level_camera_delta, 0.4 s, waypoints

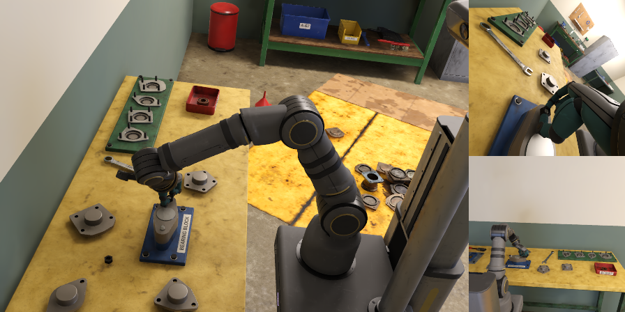R -75 772 865, 1 100 3, 41 -3 91, 4, tips 14 27 90, 15 50 92, 5 37 53. Base. Camera 836, 6 58 81, 99 -11 0

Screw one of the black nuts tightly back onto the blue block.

R499500498501579500496t503515492i504483490m500500500 B500500500
